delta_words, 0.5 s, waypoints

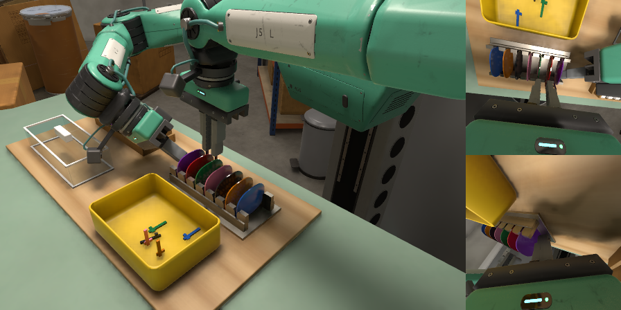R -80 376 535, 73 68 -6, -43 53 73, 0. L -33 317 503, -4 100 3, -72 -5 69, 12. Camera 1267, 0 56 83, 100 0 0

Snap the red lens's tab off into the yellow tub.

R left 3 down 16 away 3 tipaway 1 tipleft 2 open 1 L right 9 down 3 away 25 tipaway 0
